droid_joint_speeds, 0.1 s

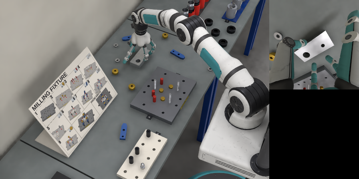R joints 31 72 48 0 60 154, 675 -370 51, -1 0 -100, -100 8 1, 77, tips 0 -46 146, 113 -36 129, 27 38 146, -28 38 146, -112 -37 130. Torso joints 772. Base. Camera 25 975 1497, 30 -58 -76, -90 -44 -2

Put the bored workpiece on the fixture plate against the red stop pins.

[0.00, 0.02, 0.11, 0.03, -0.23, 0.08, 0.51, 0.000, 0.000, 0.000, 0.000, 0.000, 0.000, 0.000, 0.000, 0.000, 0.000, 0.000, 0.000, 0.000, 0.000, 0.000, -0.001, 0.000, 0.000, 0.00]
